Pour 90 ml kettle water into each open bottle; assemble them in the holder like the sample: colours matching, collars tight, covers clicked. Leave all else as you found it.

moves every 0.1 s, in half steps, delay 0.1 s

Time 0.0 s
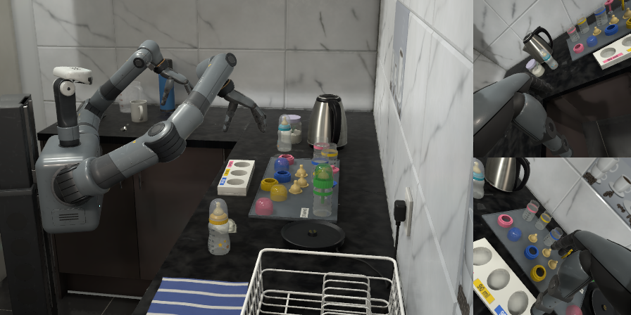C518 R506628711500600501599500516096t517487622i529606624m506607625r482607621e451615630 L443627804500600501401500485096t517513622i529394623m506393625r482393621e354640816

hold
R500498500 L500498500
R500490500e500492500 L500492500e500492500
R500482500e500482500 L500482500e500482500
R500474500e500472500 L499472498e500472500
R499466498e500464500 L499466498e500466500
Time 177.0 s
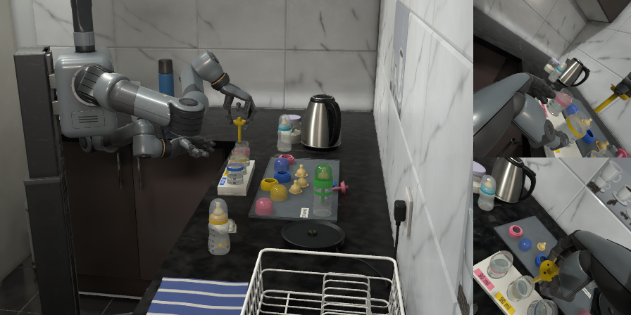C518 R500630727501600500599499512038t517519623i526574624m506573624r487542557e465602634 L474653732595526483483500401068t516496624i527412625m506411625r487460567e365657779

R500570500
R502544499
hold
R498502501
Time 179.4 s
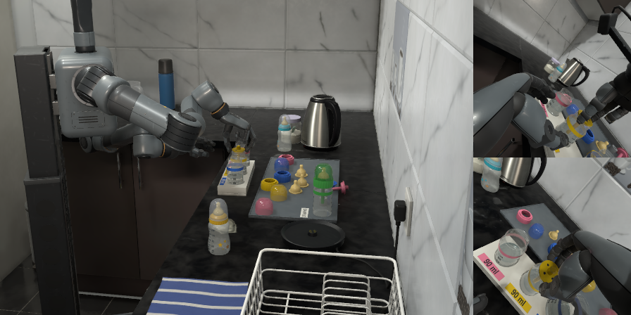C518 R501651726500600500599500512044t516516623i526577625m506577624r487542558e462609633 L474653732595526483483500401068t516496624i527412625m506411625r487460567e365657779

Rt500495500r500499505
Rr500499506
Rr500500504
Rr500500503
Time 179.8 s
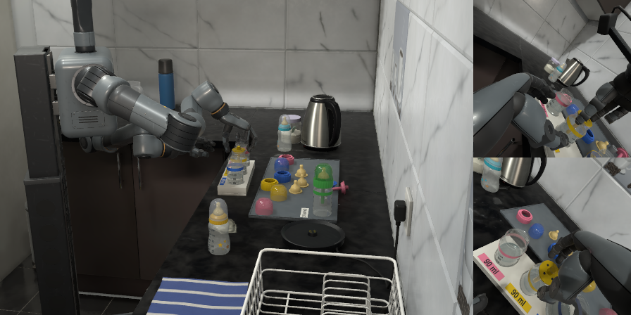C518 R501651726500600500599500512056t516510623i527583624m506584624r487540564e462609633 L474653732595526483483500401068t516496624i527412625m506411625r487460567e365657779

R500498500r500500502
R500486500
R502472499
R513462490
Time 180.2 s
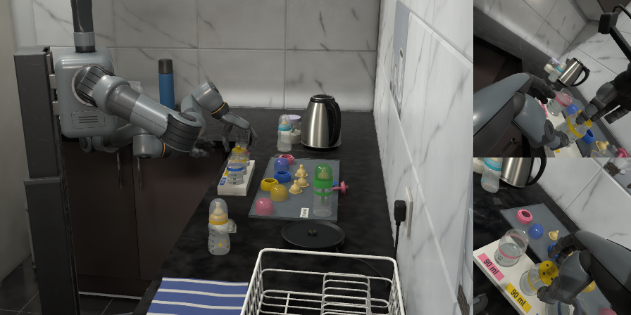C518 R501649726500600500599500512057t516510623i527583624m506584624r487540566e463608633 L474653732595526483483500401068t516496624i527412625m506411625r487460567e365657779

R526458477500498500500e501470483
R549472457e493466465
R570490439500498500500
R583502429500498500500
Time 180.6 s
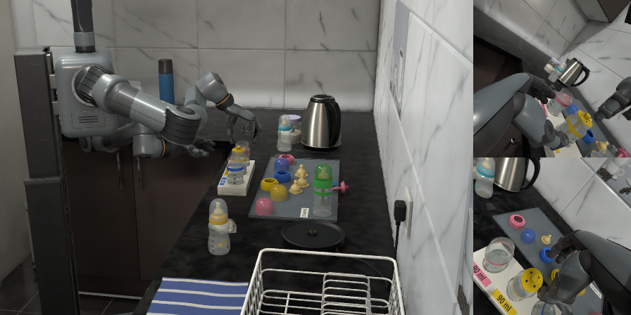C518 R509642720500600500599500513057t516510623i527583624m506584624r487540567e461602627 L474653732595526483483500401068t516496624i527412625m506411625r487460567e365657779

R583506429500498500500
R581508430500498500500
R581508432500498500500
R581508430502498499500
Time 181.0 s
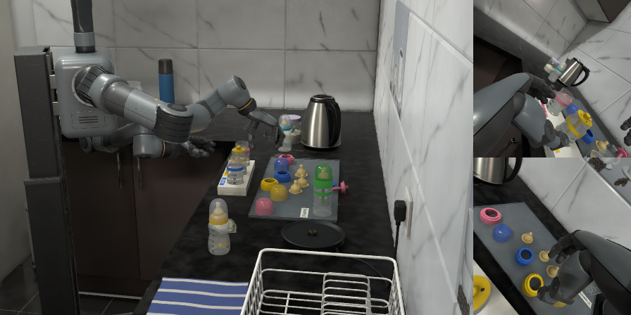C518 R527643704499600500599501515057t516510623i527583624m506584624r487540567e458599620 L474653732595526483483500401068t516496624i527412625m506411625r487460567e365657779

R581506430501498497500e492486486
R581506430499498498500e500486496
R581508432e504492502
R582508431499498498500e507496508
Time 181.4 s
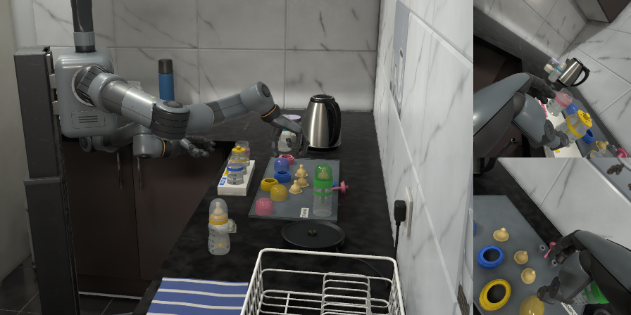C518 R545645689499600500599501517057t516510623i527583624m506584624r487540567e457597619 L474653732595526483483500401068t516496624i527412625m506411625r487460567e365657779

R584508430
R582508431501498497500
R579510434
R562514448499498498500
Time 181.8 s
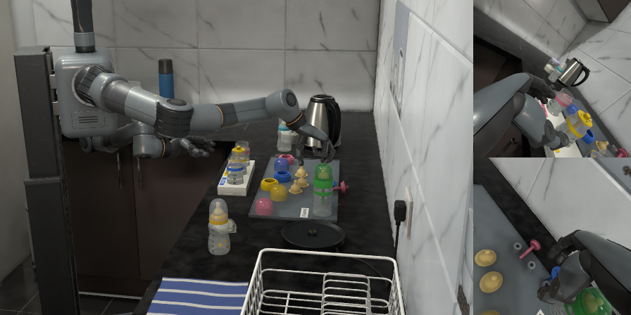C518 R562647674500600500598500518057t516510623i527583624m506584624r487540567e461597624 L474653732595526483483500401068t516496624i527412625m506411625r487460567e365657779

R540518466
R520512483
hold
R500500500
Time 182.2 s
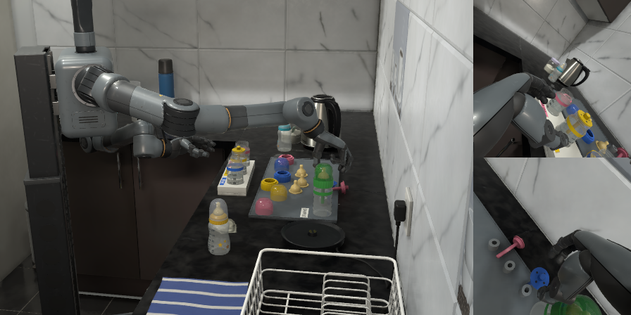C518 R570650667500600500598500519057t516510623i527583624m506584624r487540567e463597627 L474653732595526483483500401068t516496624i527412625m506411625r487460567e365657779

hold
R498504501
R498518501
R500532500
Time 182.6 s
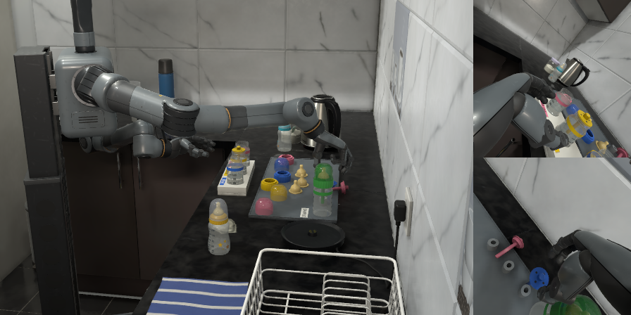C518 R570651667500600499598500519057t516510623i527583624m506584624r487540567e463598627 L474653732595526483483500401068t516496624i527412625m506411625r487460567e365657779

R500536500
R500530500
R500524500
R500518500
